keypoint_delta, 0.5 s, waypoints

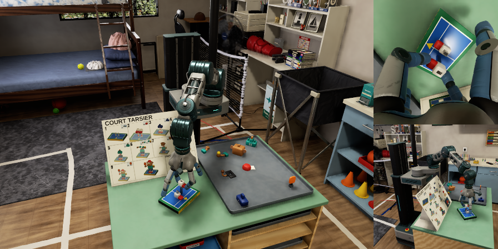R -18 759 901, 0 100 0, -65 0 76, 34, tips 0 -26 157, 98 0 156, 0 27 157, -98 0 155. Base. Camera 839, 0 47 88, 100 0 0

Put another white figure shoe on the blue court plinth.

R501504499490500509507500485t500508496i500500500m500485494 B500500500
